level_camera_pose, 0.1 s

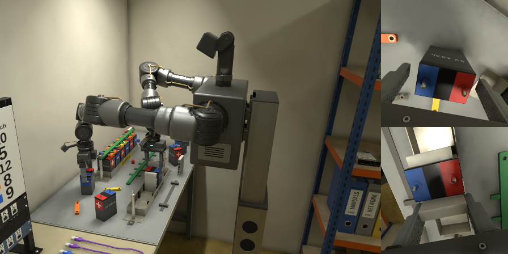R -140 640 1249, 6 100 -2, -98 6 20, 56. L -432 659 1166, -1 100 0, -9 0 100, 98. Base. Camera 749, 2 33 94, 100 -5 0
R465660562506600498402506520056 L392665542499600500491500600098 B500500500

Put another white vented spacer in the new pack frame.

R466662562501600499402501520053 L392667542499600500491500600098
